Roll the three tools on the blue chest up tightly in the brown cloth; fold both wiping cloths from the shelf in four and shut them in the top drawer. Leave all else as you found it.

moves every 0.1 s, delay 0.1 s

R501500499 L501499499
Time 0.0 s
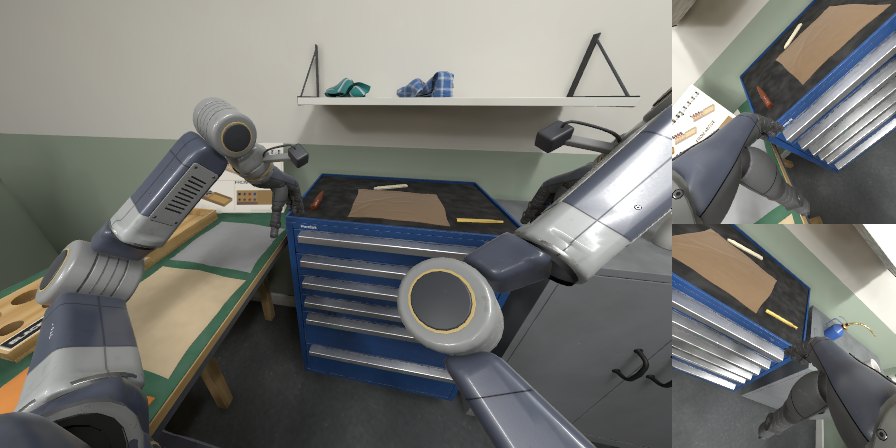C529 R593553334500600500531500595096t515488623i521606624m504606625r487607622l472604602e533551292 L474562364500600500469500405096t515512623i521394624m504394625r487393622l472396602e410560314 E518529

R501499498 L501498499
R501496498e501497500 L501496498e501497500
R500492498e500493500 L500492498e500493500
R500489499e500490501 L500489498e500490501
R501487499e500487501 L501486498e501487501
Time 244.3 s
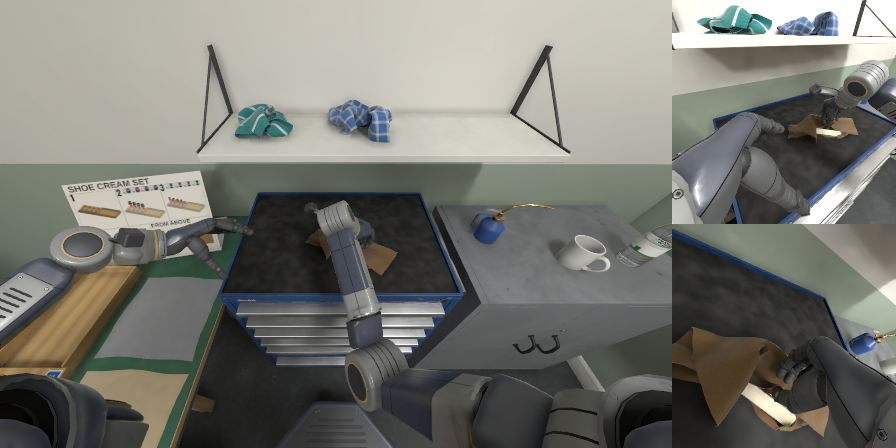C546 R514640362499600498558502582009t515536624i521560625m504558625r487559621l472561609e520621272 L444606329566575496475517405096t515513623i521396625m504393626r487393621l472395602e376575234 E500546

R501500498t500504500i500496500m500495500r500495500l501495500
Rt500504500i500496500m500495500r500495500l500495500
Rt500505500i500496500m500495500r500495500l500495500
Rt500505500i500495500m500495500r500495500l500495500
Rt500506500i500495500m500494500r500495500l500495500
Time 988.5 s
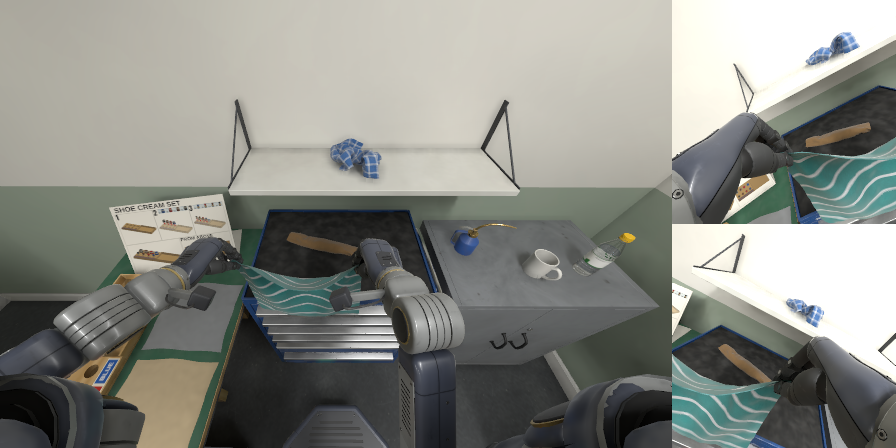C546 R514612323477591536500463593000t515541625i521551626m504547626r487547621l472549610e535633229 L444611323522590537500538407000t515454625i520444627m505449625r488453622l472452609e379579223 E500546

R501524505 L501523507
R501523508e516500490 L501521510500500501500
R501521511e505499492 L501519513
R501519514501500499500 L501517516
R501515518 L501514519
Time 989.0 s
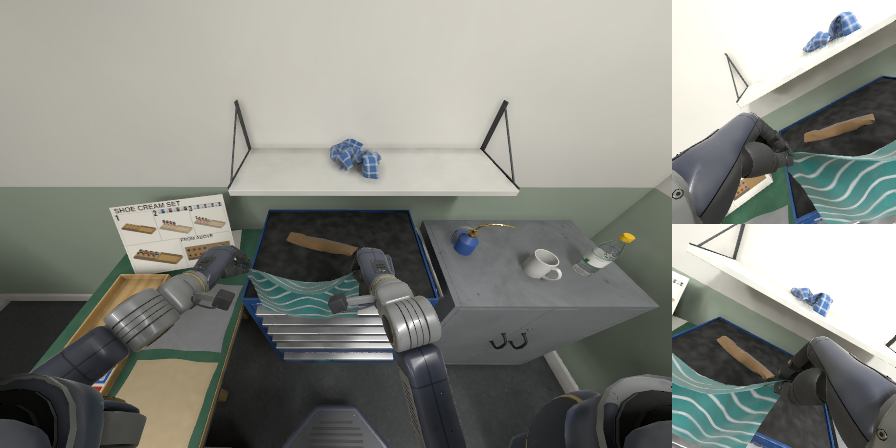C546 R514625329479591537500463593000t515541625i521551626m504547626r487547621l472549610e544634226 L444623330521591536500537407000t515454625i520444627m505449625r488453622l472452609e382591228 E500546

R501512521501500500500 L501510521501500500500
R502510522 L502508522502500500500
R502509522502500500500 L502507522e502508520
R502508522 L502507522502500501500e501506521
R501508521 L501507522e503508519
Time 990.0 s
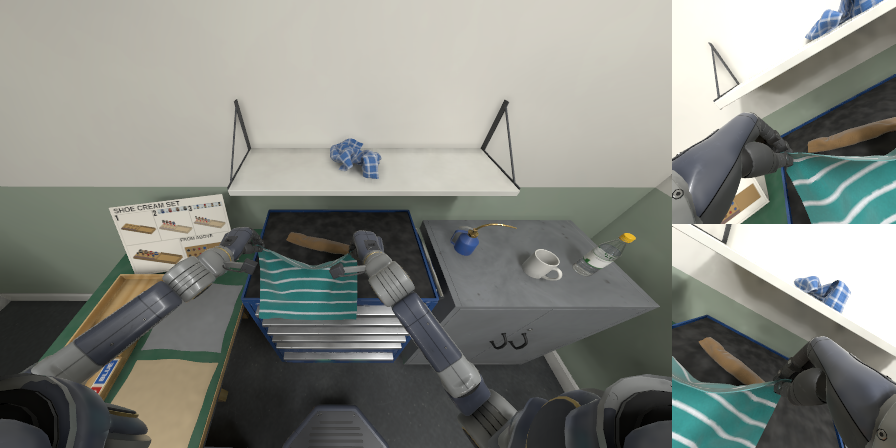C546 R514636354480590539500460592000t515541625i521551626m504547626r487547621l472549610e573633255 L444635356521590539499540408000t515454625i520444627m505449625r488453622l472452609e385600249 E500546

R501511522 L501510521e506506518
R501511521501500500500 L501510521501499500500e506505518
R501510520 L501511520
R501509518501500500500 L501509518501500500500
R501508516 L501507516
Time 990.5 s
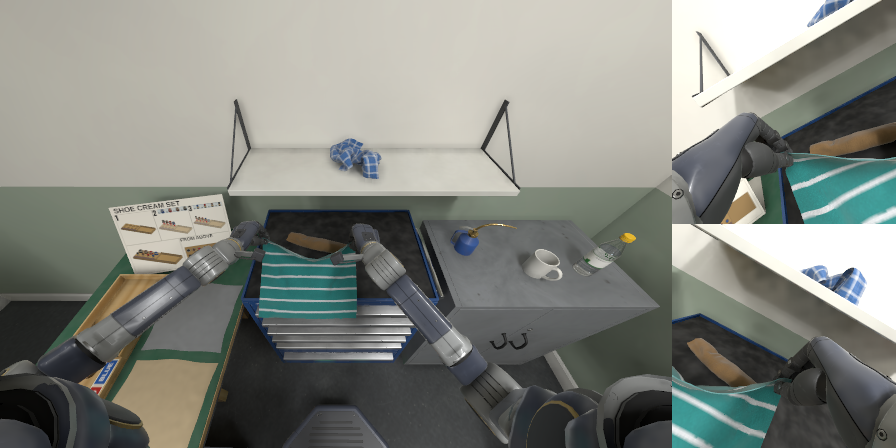C546 R514642367479589540500459591000t515541625i521551626m504547626r487547621l472549610e575630264 L445641368521589540500541409000t515454625i520444627m505450625r488453622l472452609e388602259 E500546

R501507511501500500500 L500506511501500500500
R501504506 L500503506
R501501502 L500501502
hold
hold
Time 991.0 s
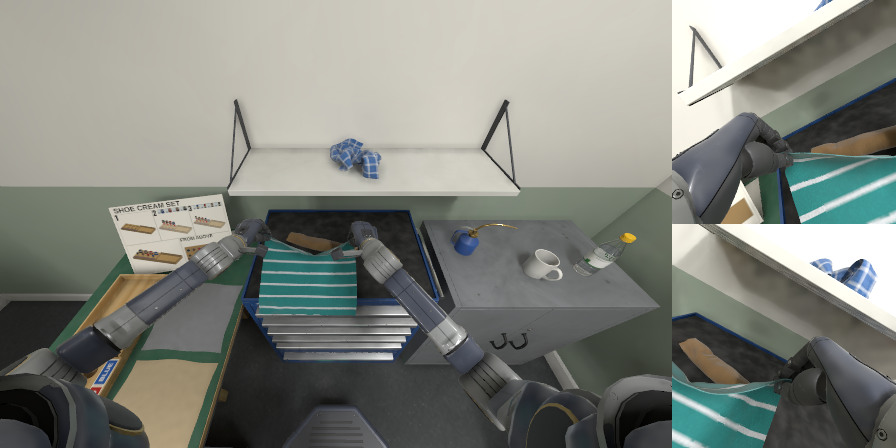C546 R514644371479589541500458591000t515541625i521551626m504547626r487547621l472549610e575629267 L444643372521589541500542409000t515454625i520444627m505450625r488453622l472452609e389603262 E500546

hold
L501499499
hold
R500499498
hold
L500499498
hold
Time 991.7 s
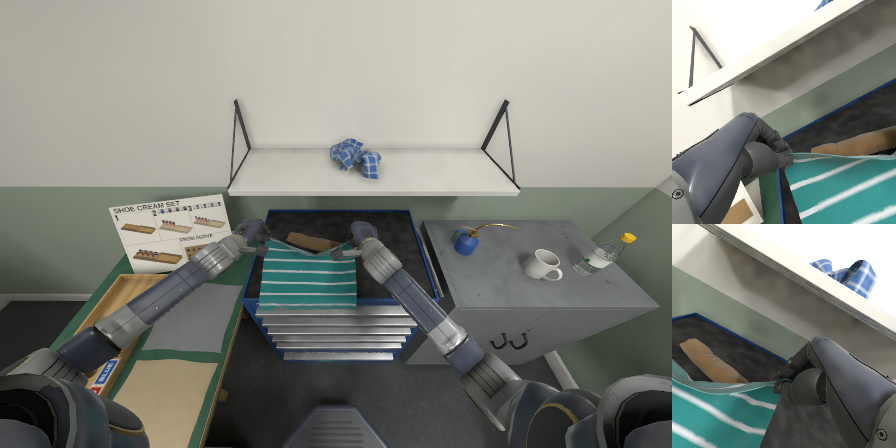C546 R514644370479589541500458591000t515541625i521551626m504547626r487547621l472549610e575629267 L444643372521589541500542409000t515454625i520444627m505450625r488453622l472452609e389603261 E500546

hold
L501499499
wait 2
R501500500 L500499500
R501500502 L500500501
R501500504501500500500 L499500504501500500500
R501501506 L498501506
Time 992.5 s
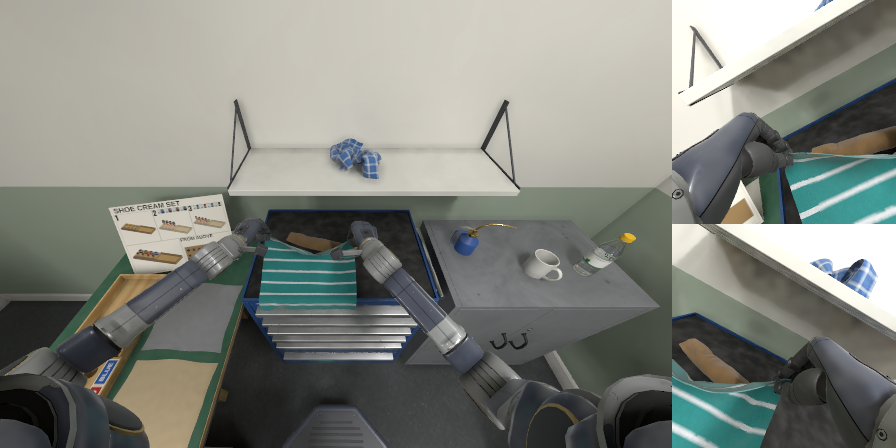C546 R514644371479589541500458591000t515541625i521551626m504547626r487547621l472549610e575629268 L444643373521589541500542409000t515454625i520444627m505450625r488453622l472452609e390603262 E500546

R501502508 L498501507501500500500
R500502509e503495510 L498501509
R501502509501500500500e502495510 L498501509501500500500
R501501508e501496508 L497502509
R501501507501500500500e500496507 L497501507501500500500
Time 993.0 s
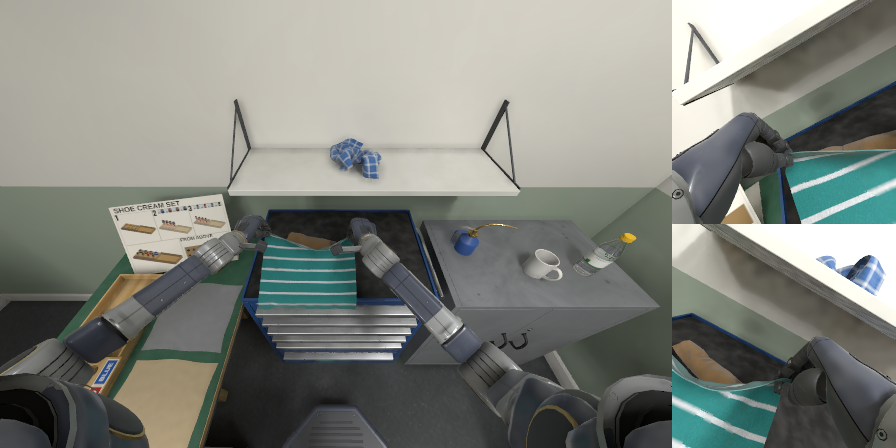C546 R514646376479588542500457590000t515541625i521551626m504547626r487547621l472549610e576627272 L442644378521588542500543410000t515454625i520444627m505450625r488453622l472452609e391602266 E500546

R501501506501500500500e500497506 L498500506
R501501504e500498505 L499500504501500500500
R501501502 L500500502
hold
hold
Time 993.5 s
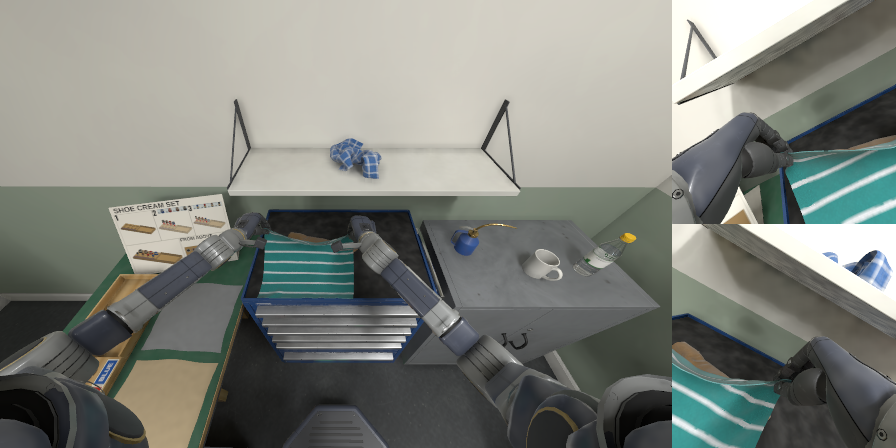C546 R514647380479588543500456590000t515541625i521551626m504547626r487547621l472549610e576626274 L441645381521588543500544410000t515454625i520444627m505450625r488453622l472452609e391601268 E500546

hold
hold
hold
hold
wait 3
R500501498 L501502498
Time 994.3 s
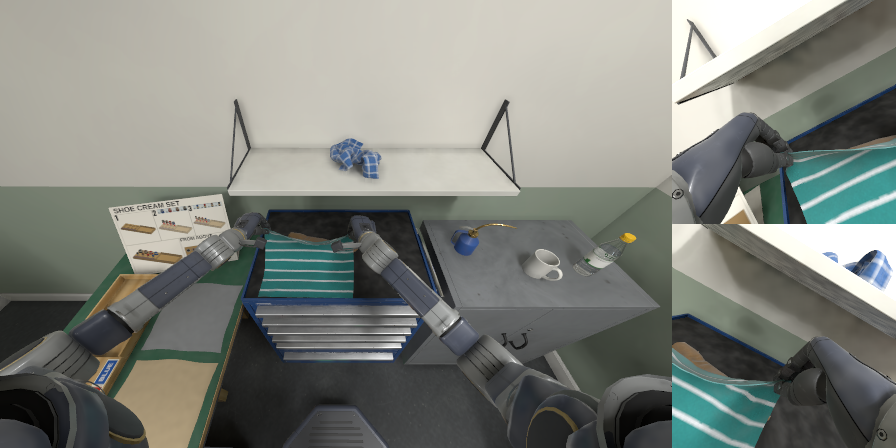C546 R514647380479588543500456590000t515541625i521551626m504547626r487547621l472549610e576626274 L441645381521588543500544410000t515454625i520444627m505450625r488453622l472452609e391602267 E500546

R500505497501500500500 L500505497
R500510494 L499510495501500500500
R500513491502500500500 L498514492502500500500
R500513485503500500500 L497514486503500500500
R500511479503500500500 L497513481503500501500
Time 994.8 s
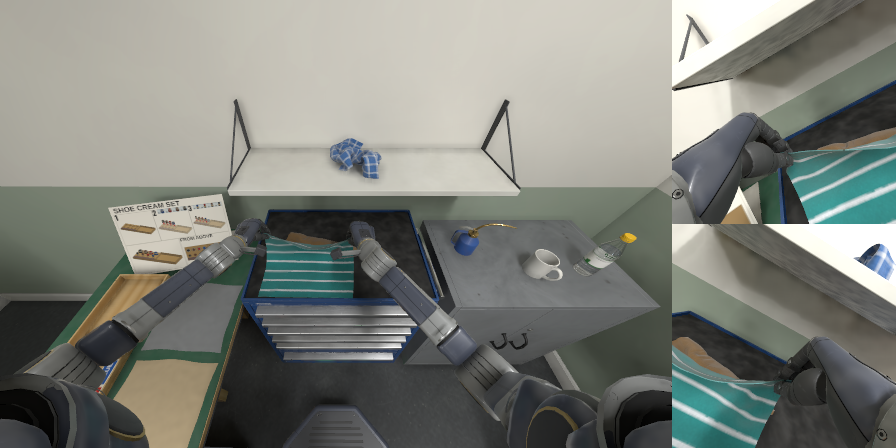C546 R514652376479587545500454589000t515541625i521551626m504547626r487547621l472549610e573630267 L440651377521587545500546411000t515455625i520444627m505450625r488453622l472452609e394608261 E500546

R499508476503500500500 L498510477503500501500
R499507476503500500500 L498508475503500500500
R499508477504500500500 L498509476504500500500
R499511477505500500500 L498511478504500500500
R499513478505500500500 L499513478504500500500
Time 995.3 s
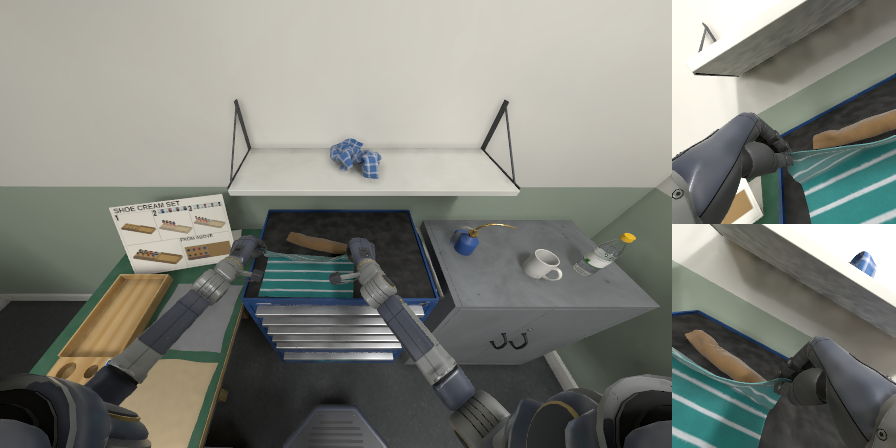C546 R513658364479583551500447585000t515541625i521551626m504547626r487547621l472549610e565636248 L438657366521583551500552415000t515455625i520444627m505450625r488453622l472452609e399618245 E500546

R499513480505500500500 L499514479505500500500
R499514480505500500500 L499515480505501500500
R500516480505500500500e464497465 L499516481505501500500
R501518482505500500500 L499518482505500500500
R500519483505500500500 L500519483505500500500
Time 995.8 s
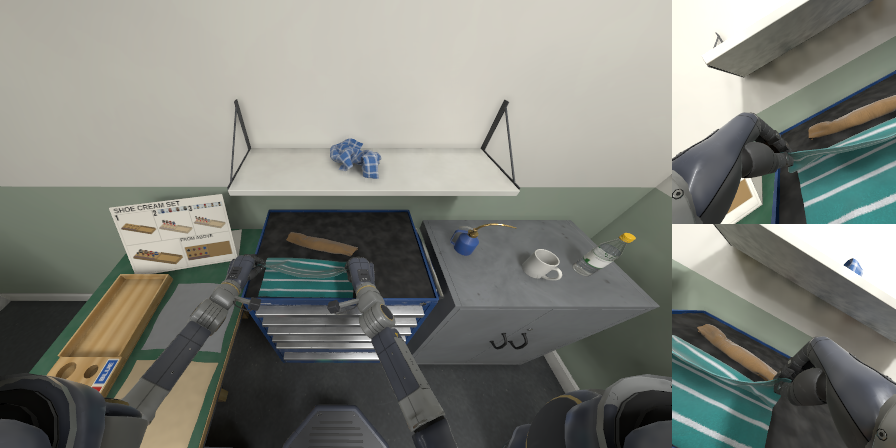C546 R512666354480578559500440580000t515541625i521551626m504547626r487547621l472549610e545635229 L437666356521578559500561421000t515455625i520444627m505450625r488453622l472452609e410625231 E500546

R500518485505500501500e430479483 L501519485504501500500e515506487
R498517487505500501500e440478495 L501518486504501499500e501499494
R498516489504500500500e462484502 L500517488503500499500e495496498
R500515490503500500500e478490503 L499516490502499500500e496497499
R502511492e488494503 L501512492502500501500e497498500
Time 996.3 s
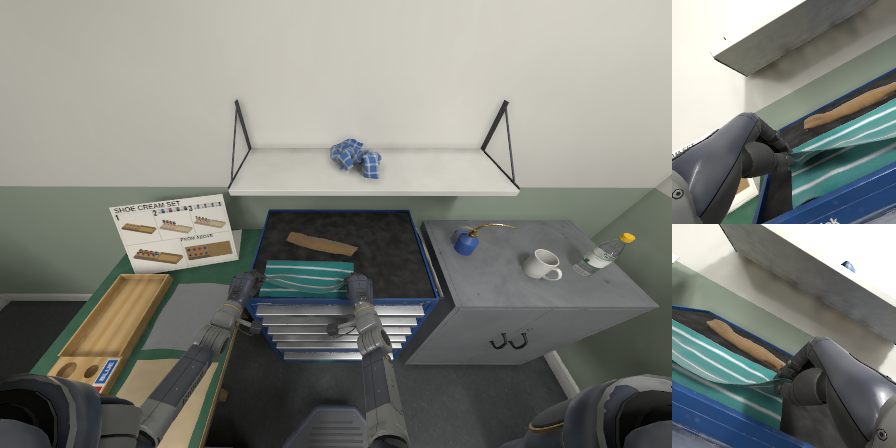C546 R512676348479573565500434575000t515541625i521551626m504547626r487547621l472549610e519626225 L438676349521573565500566425000t515455625i520444627m505450625r488453622l472452609e414626227 E500546

R502507494501500500500e495497502 L501507494e497499501
R502504497 L501503497e498499501
Le499500501
L501499499
hold
hold
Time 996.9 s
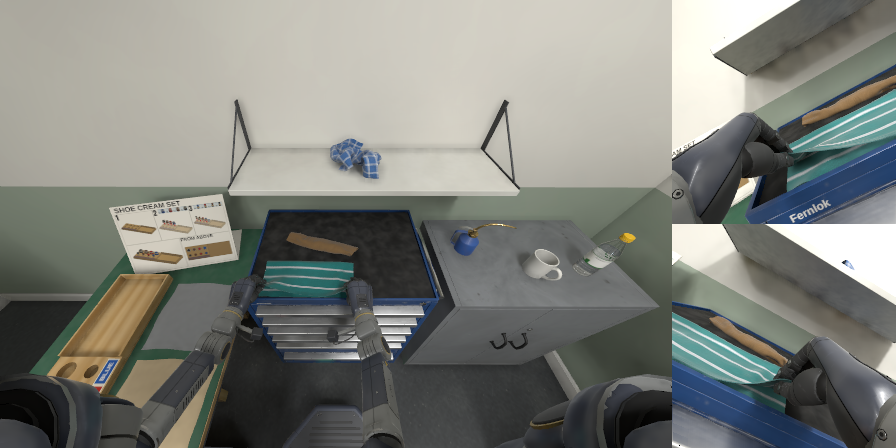C546 R512678346479573566500433574000t515541625i521551626m504547626r487547621l472549610e518625225 L437678348521573565500567426000t515455625i520444627m505450625r488453622l472452609e413626227 E500546

R501500499 L501500499
R501502499 L501502499e498499503
L501502499e497499503
Le499500501
hold
hold
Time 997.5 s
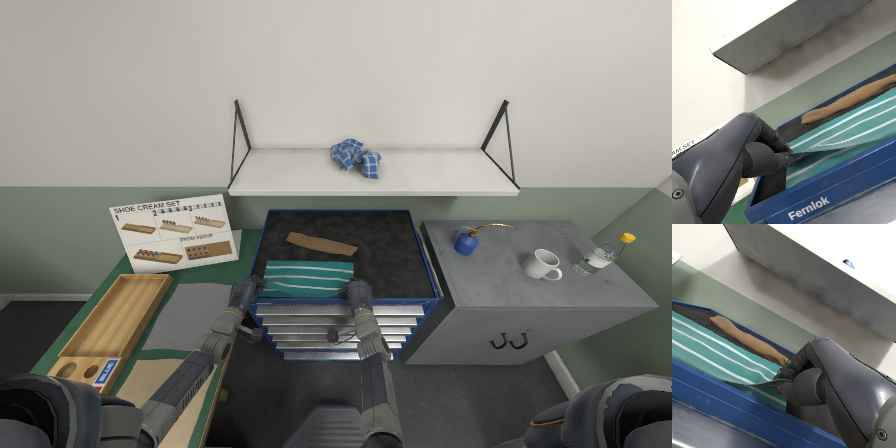C546 R512679346479573566500433574000t515541625i521551626m504547626r487547621l472549610e517625226 L437679348521573565499567426000t515455625i520444627m505450625r488453622l472452609e412625228 E500546

Rt503522490i499487494m500494496 Lt502477490i500516494m500506497r500499500l500499500
R501499499t502512495i499495498m500501498r500505501l499505500 L501498499t501489495i501509496m500500498r499494500l499495500e497498501
R501498499t500498498i500508500m500510499r500508500l499514501 L501497499t500505499i501498499m500492500r500491500l499489501e495497502
Rt500490500i499513501m501510499r500511500l499514501 Lt499513499i500491500m500488500r500487500l499483501e496498501
R501498499t500488500i500514500m501514500r501508499l501509500 L501498499t499515499i499493499m500488501r500490500l501489500
R502498498i499507499m500509501r500508500l501505499 Lr500493500l501495499
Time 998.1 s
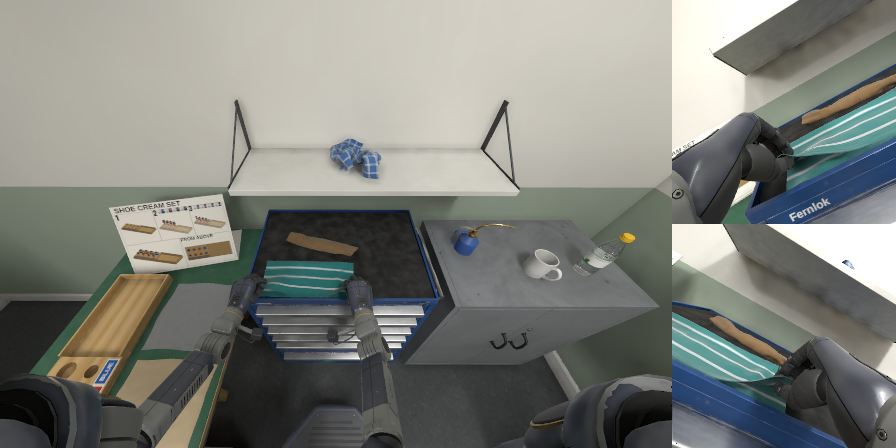C546 R512678346479573566500433574007t515537624i521560626m504556624r487556621l471562610e518625226 L437678348521573565499567426007t515462624i521440626m504441625r488442622l471438610e410625228 E500546

R504498498t500497500i500501499m500505501l501502499 L498498498t500504500i500499499m500498500l501499499
R507498498 L495497498m500501500
R510498498i500498500m500499500 L493497498i500501500
R511498497 L491497497
R513497496 L489496496
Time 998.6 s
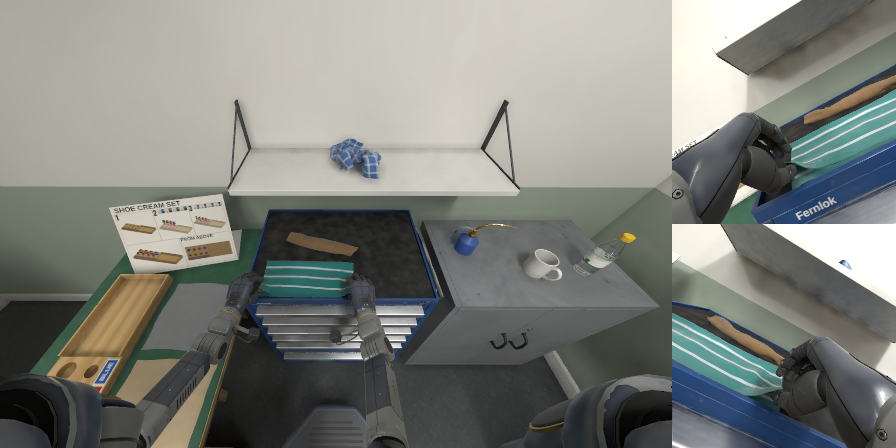C546 R515677346479573566500433574017t515531624i521563625m504563625r487562621l472565609e520627224 L434677347521573565499567426017t515469624i521438625m504438625r487437622l472435609e408623228 E500546

R514495496 L488494496
R514491496 L489491496
R512488496 L490488495
R508485496e507500492 L493485496
R505483497e505500492 L497483498
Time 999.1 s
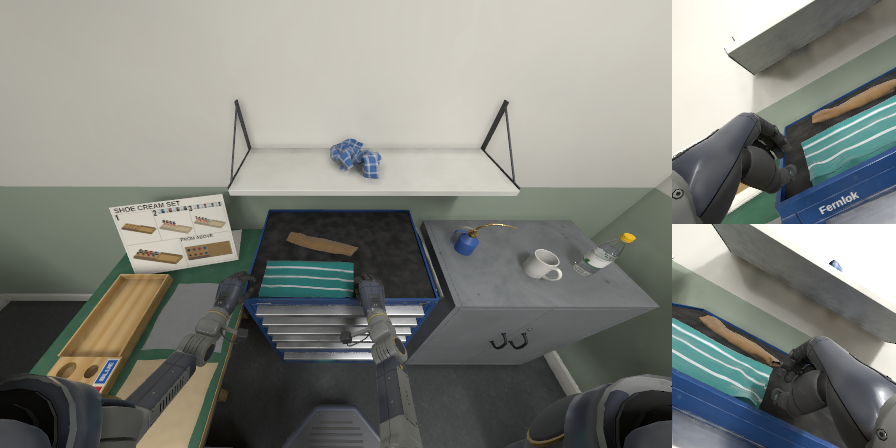C546 R521673344479573566500433574016t515531624i521562625m504562625r487562621l472565609e526628219 L428673345521573565499567426016t515469624i521438625m504438625r487437622l472435609e403618225 E500546

R502489498 L500489499
R501496499 L501496499
hold
hold
R502499499500499499500t500495500i500505500m500505500r500505500l500505500 L503498500500501501500t500505500i500495500m500495500r500495500l500495500
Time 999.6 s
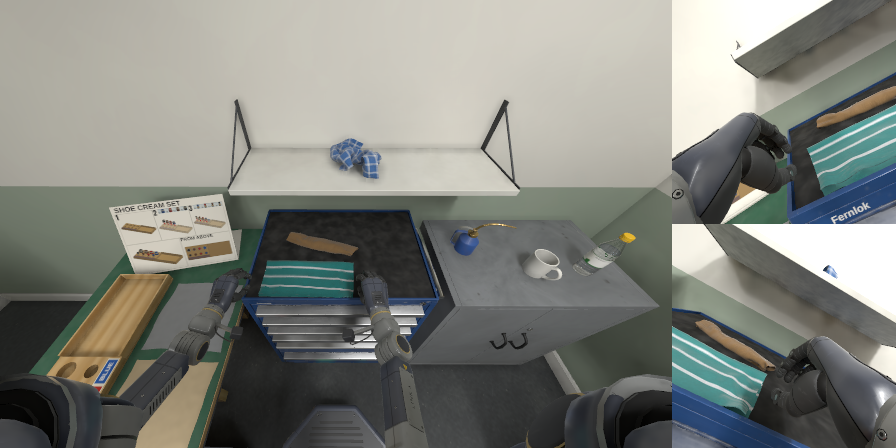C546 R522669344479573566500433574016t515531624i521562625m504562625r487562621l472565609e527628218 L427669345521573565499567426016t515469624i521438625m504438625r487437622l472435609e402617224 E500546

R503498498499497498500t500491500i500509500m500509500r500509500l500509500 L505496502500503502500t500509500i500491500m500491500r500491500l500491500
R504497498499495497500 L509493505499506504500
R504495498499493496500 L513491508497509505500
R504494499498491494500 L516490510496512506500
R504493499497490493500 L517490511496513507500
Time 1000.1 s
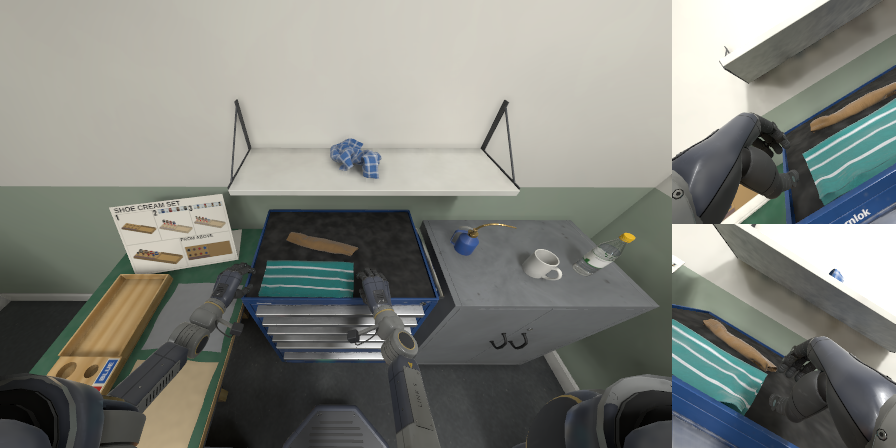C546 R523667343478575562489435575034t515523624i521571625m504571625r487571621l472573609e538631218 L432666349523576560487564424033t515478624i521429625m504429625r487429622l472427609e394612233 E500546

R504494499497490493500 L519490511497513508500
R503495498497490493500 L520490510497513508500
R502496498497490493500 L520491509496513507500
R503496498497490492500 L521492509496513507500
R503496498497490492500 L522493509497513508500
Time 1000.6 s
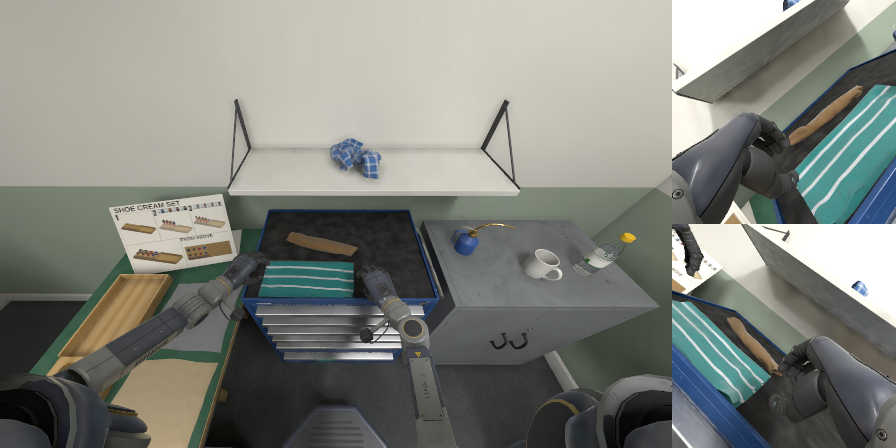C546 R524665343478582553466442574034t515522624i521571625m504571625r487571621l472574609e542633221 L442662354526584548459554427034t515478624i521429625m504429625r487428622l472427609e384597254 E500546

R502497499498490493500 L522494509497513508500
R501498499498490493500 L522496509496513508500
R501498499497490493500 L523497508497513508500
R500499499499490493500 L524498507500513508500
R500499499501490493500 L524499506502513508500
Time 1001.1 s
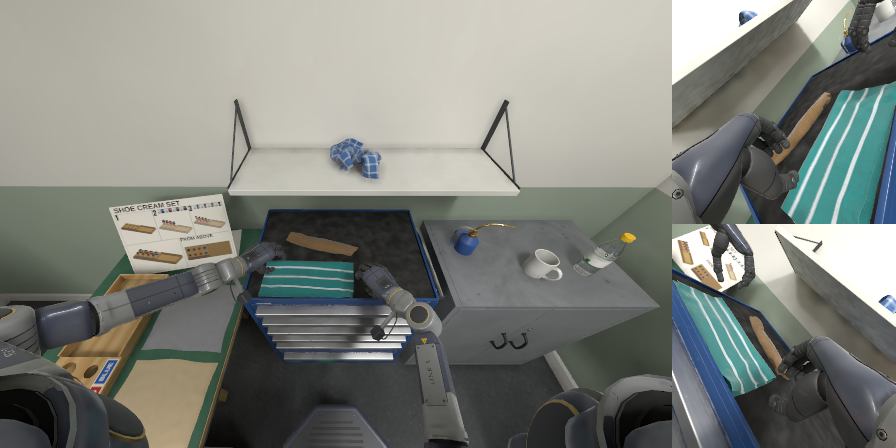C546 R524664342481587545444452568034t515522624i521571625m504571625r487571621l472574609e547635227 L454660359523590536434542438034t515478624i521429625m504429625r487428622l472427609e386580277 E500546

R499500499502490493500 L523500505502513509500
R498501499502489493500 L524500504502513509500
R497501499502489493500 L525501505502513509500
R496501499503490492500 L526502505502513509500
R495502499503490492500 L526503505503513509500
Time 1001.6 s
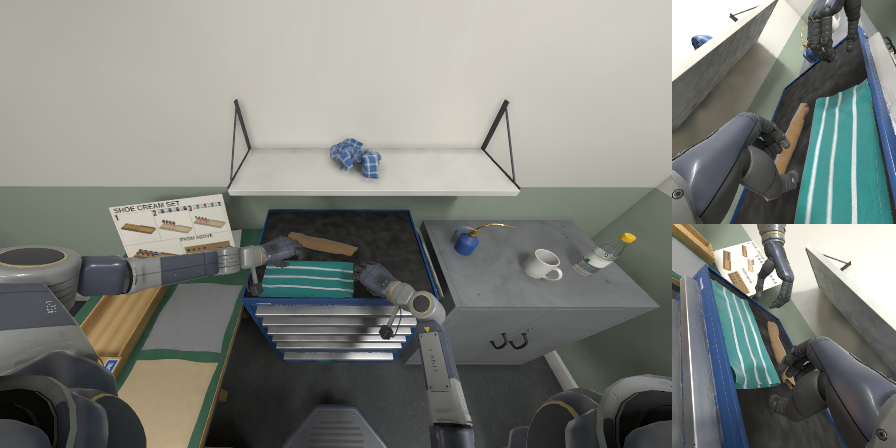C546 R523664342484588545425460553034t515522624i521571625m504571625r487571621l472574609e551636232 L467661363516592535414530459034t515478624i521429625m504429625r487428622l472427609e397571295 E500546

R495502499503490493500 L526503504503513509500
R494502499502490493500 L527503503502513509500
R493503500502490493500 L528503504502512509500
R492504500503490493500 L529505504502512509500
R492504500503490493500 L530505504502513509500
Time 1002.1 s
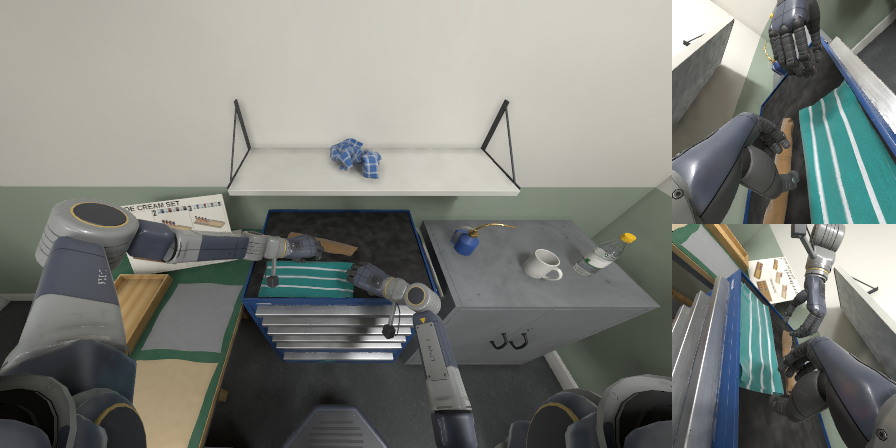C546 R519666343488588547411469535034t515522624i521571625m504571625r487571621l472574609e555637237 L482663366509593536403515483034t515478624i521429625m504429625r487428622l472427609e415564309 E500546

R491504500502490493500 L531504504503513508500
R490505500502490492500e506500509 L532505503503512508500e539500513
R489506499503490492500e509499514 L535508503501508506500e535509510
R488505500503489493500e510499515 L537510503500503502500e532516507
R492506501502491494500 L535510502501501500500e526520504
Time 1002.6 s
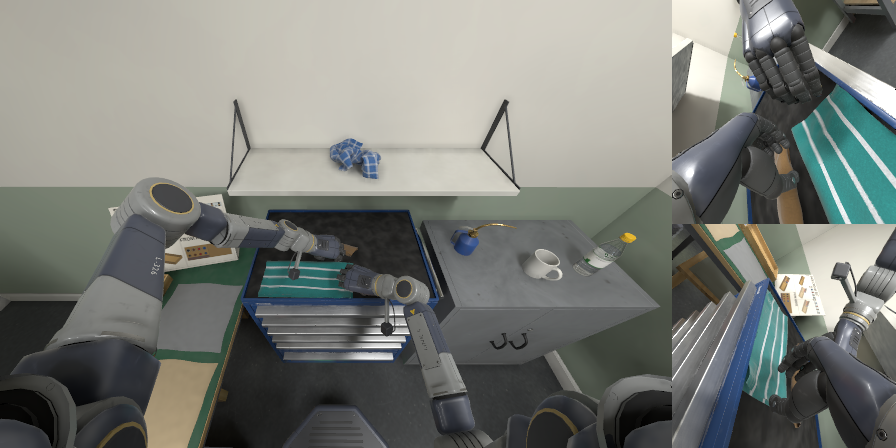C546 R514670343492587549403482515034t515522624i521571625m504571625r487571621l472574609e558637243 L500668368503593537400502503034t515478624i521429625m504429625r487428622l472427609e436566315 E500546

R490505500501492495500 L530509502e522519502
R493504499501495496500 L520507501e515514500
R496502499501497498500 L512503500500500500500e510510500
R498500499501498499500 L505501499
hold
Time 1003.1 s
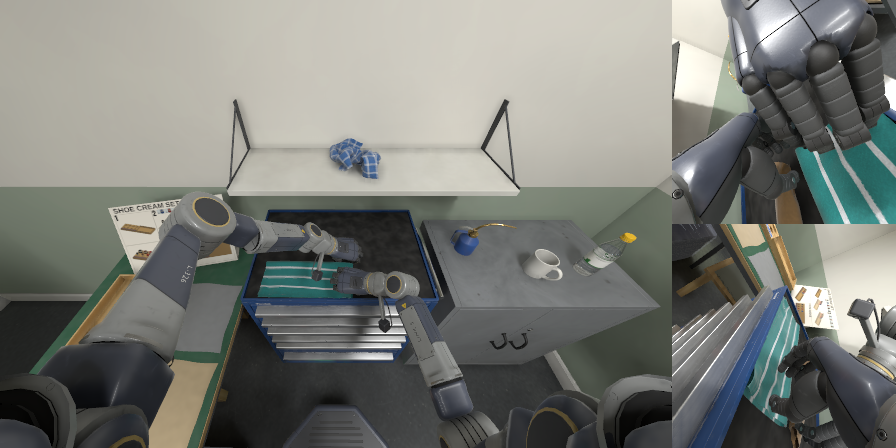C546 R510672344493586550401489504034t515522624i521571625m504571625r487571621l472574609e560637246 L512672370503593537400502504034t515478624i521429625m504429625r487428622l472427609e443572315 E500546

hold
hold
L500499499
hold
L499499499
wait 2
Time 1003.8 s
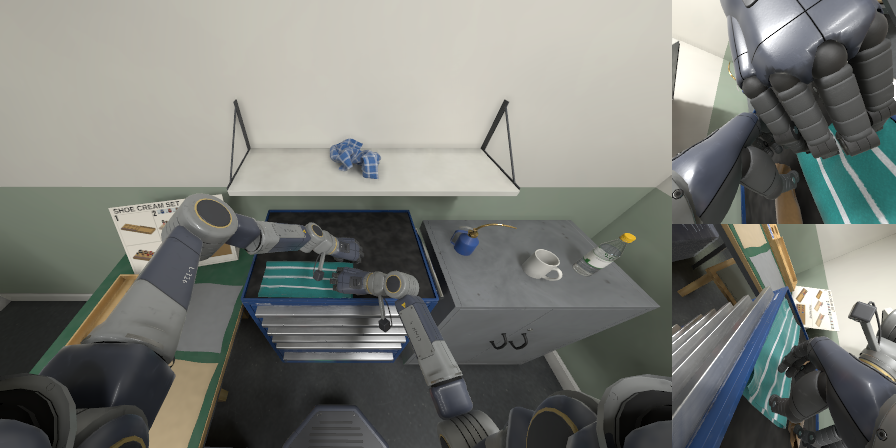C546 R510672344493586551401490503034t515522624i521571625m504571625r487571621l472574609e560637247 L512672370503593538400502504034t515478624i521429625m504429625r487428622l472427609e443572316 E500546

hold
R499501499 L500501499
R499504499 L500504499
R500507499 L500507498
R500509499 L500509498
R500511499 L500511499
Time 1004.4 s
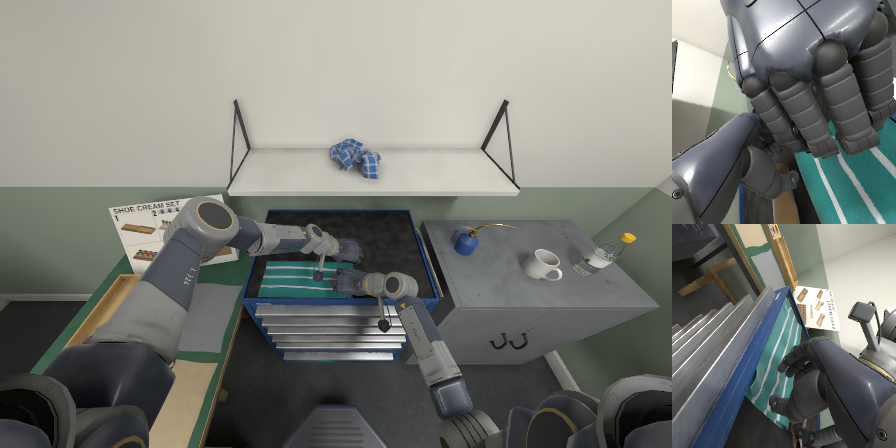C546 R510675344493586551401490503034t515522624i521571625m504571625r487571621l472574609e560637246 L512675370503593537400502504034t515478624i521429625m504429625r487428622l472427609e443575315 E500546

R500512498 L500512499
R500512498 L500511499
R500510499 L499510499
R500507499 L499507499
R500504499 L500505498e499510497
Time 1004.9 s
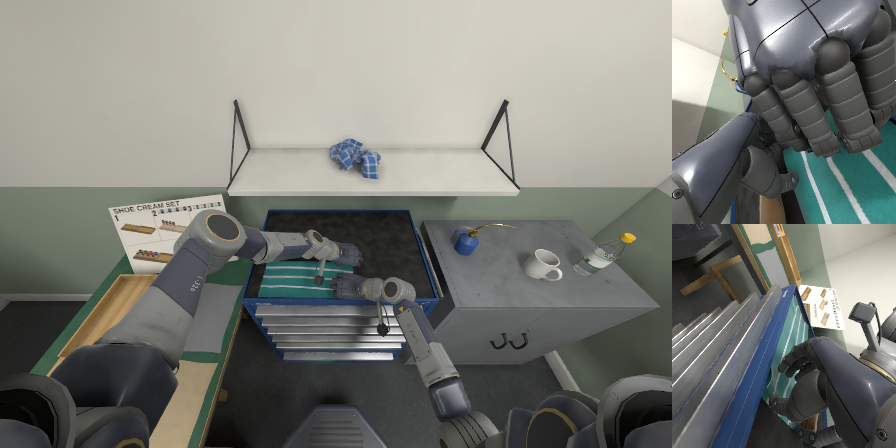C546 R510681344493586550401490503034t515522624i521571625m504571625r487571621l472574609e560637246 L512681370504593537400502504034t515478624i521429625m504429625r487428622l472427609e445581314 E500546

R500502499
R500502499
hold
Li501500500
Rt501503501i500496500m500496500r500496500l500496500 Lt500496500i501503500m500504500r500505500l500504500
R498501499t501504500m500495500l500495500 L498500499i501504500m500505500l500505500
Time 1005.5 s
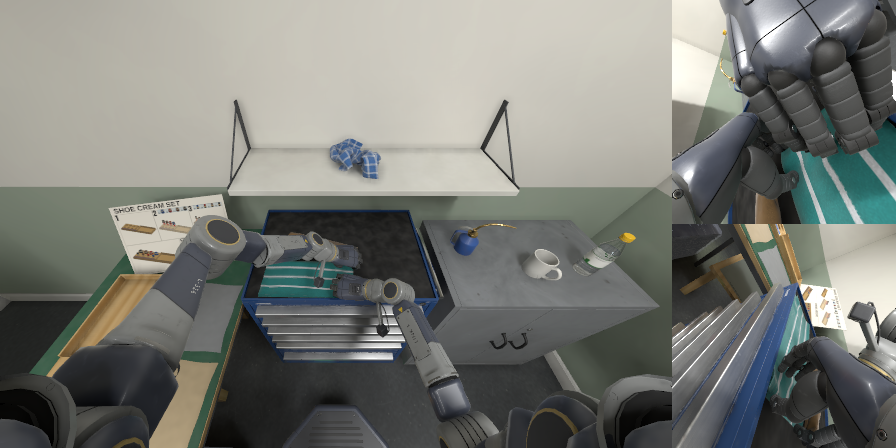C546 R510682344493586551401490504034t514523624i521571625m504571625r487571621l472574609e560637247 L512682370504593538400502504034t515478624i521429625m504429625r487429622l472427609e444583314 E500546

R497501499t501504500i500495500m500495500r500495500 L497500499t500496500i500504500r500506500l500505500
R496501499t502506500i500495500m500495500r500495500l500495500 L496500500t500496500i500504500m500505500r500506500l500505500
R495501499i500495500m500495500r500495500l500494500 L495500500i500505500m500505500r500506500l500505500
R496501499i500495500m500495500r500495500 L495500500t500497500i500505500m500505500r500506500l500505500
R496501499t501505500i500495500m500495500r500495500l501494500 L495500499t500497500i500505500m500505500r500506500l500505500
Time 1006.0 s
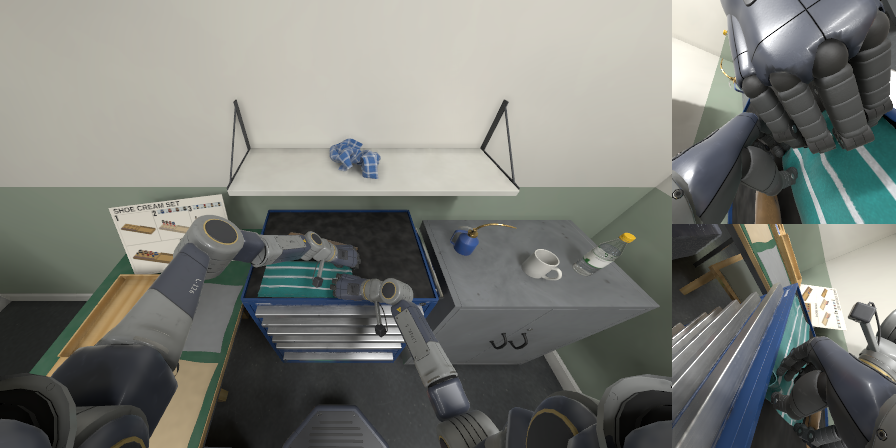C546 R508682344493586551401490503021t514528625i521563625m504563625r487563621l472565609e560637247 L511682370504593537400503504022t515472624i521433625m504437625r487438622l472435609e443582314 E500546

R496501499t501505500i500495500m500495500r500495500l501494500 L495500499t500496500i500506500m500505500r500506500l500505500
R496501499t501506500i500495500m500495500r500495500l500494500 L496500500t500496500i500506500m500505500r500506500l500506500
R496501499t501506500i500495500m500495500r500495500l500494500 L496500500t500496500i500506500m500505500r500506500l500506500
R496501499t501506500i500495500m500495500r500495500l500494500 L495500500t500496500i500507499m500505500r500506500l500506500
R496501499t501506500i500495500m500494500r500495500l500494500 L495500499t500496500i500507499m500505500r500506500l501506500
